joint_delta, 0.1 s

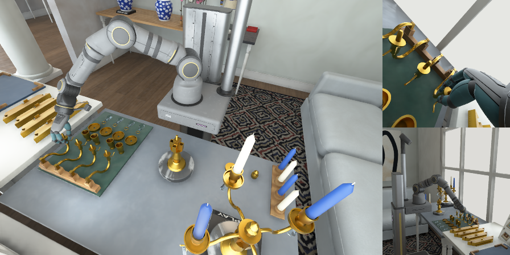R joints 60 55 1 81 63 38 -109, 421 -413 63, 7 0 -100, 100 -1 7, 8, tips 12 29 105, 19 47 104, 5 52 105. Torso joints 572. Base. Camera 721 212 656, -69 -20 -70, -34 94 7

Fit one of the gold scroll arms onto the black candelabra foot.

R512496510509511500480492t500509498i499495498m500495498 B500500500
